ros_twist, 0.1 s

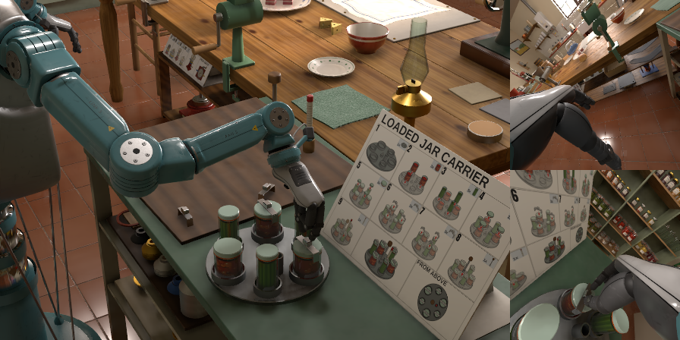R 344 -697 114, 0 0 -100, -24 -97 0, 5, tips 15 35 124, 15 66 125, 6 45 63. L 435 333 137, 0 0 -100, -97 -23 0, 96, tips 15 12 123, 21 -106 124, 4 -106 125. Base. Camera -605 -1576 1036, 58 63 -52, 73 -68 -1

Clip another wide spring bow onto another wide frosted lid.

right_twist: {linear: {x: 0.124, y: 0.154, z: 0.060}, angular: {x: -0.02, y: -0.02, z: 0.53}}
right_gripper: {position: 0.015}
right_thumb: {thumb_x: 0.000, thumb_y: -0.048, thumb_z: -0.001}
right_index: {index_x: 0.000, index_y: 0.000, index_z: 0.000}
right_middle: {middle_x: 0.000, middle_y: 0.010, middle_z: 0.030}
left_twist: {linear: {x: 0.000, y: 0.000, z: 0.000}, angular: {x: 0.00, y: 0.00, z: 0.00}}
left_gripper: {position: 0.096}
left_thumb: {thumb_x: 0.000, thumb_y: 0.000, thumb_z: 0.000}
left_index: {index_x: 0.000, index_y: 0.000, index_z: 0.000}
left_middle: {middle_x: 0.000, middle_y: 0.000, middle_z: 0.000}
cmd_vel: {linear: {x: 0.000, y: 0.000}, angular: {z: 0.00}}
